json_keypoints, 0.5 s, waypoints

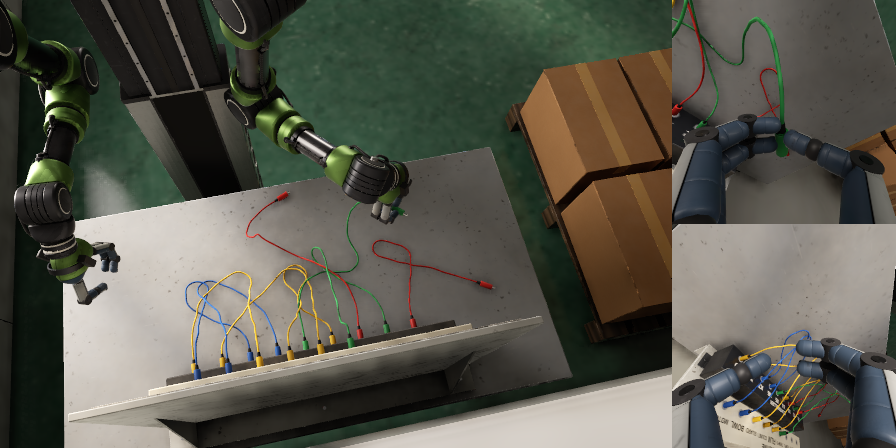R 320 -200 1064, 9 24 -97, -94 34 -1, 24, tips 0 -21 129, 12 20 131, -12 20 130. L 268 446 1040, 13 15 -98, -68 73 2, 3, tips 0 8 126, 12 -11 130, -12 -13 131. Base. Camera 724 216 2153, -37 7 -93, 19 98 0
{"right": {"points": [309.0, -228.8, 1179.6, 340.7, -207.7, 1063.8, 299.5, -192.8, 1063.5], "thumb": [0.0, -21.2, 129.5], "index": [11.5, 19.9, 130.8], "middle": [-11.5, 19.5, 130.3]}, "left": {"points": [252.5, 428.2, 1157.4, 259.9, 454.4, 1039.9, 275.8, 437.4, 1039.5], "thumb": [0.0, 8.3, 125.9], "index": [11.5, -11.5, 129.9], "middle": [-11.5, -12.8, 131.0]}, "base": [0.0, 0.0, 0.000]}

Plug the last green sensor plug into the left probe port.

{"right": {"points": [309.2, -228.6, 1179.6, 341.0, -207.5, 1063.7, 299.8, -192.6, 1063.4], "thumb": [0.0, -21.5, 129.2], "index": [11.5, 19.9, 130.6], "middle": [-11.5, 19.8, 130.8]}, "left": {"points": [312.5, 387.0, 1167.9, 330.6, 405.8, 1050.3, 336.8, 386.8, 1049.9], "thumb": [0.0, -3.7, 118.0], "index": [11.5, 0.5, 122.9], "middle": [-11.5, 1.2, 123.0]}}
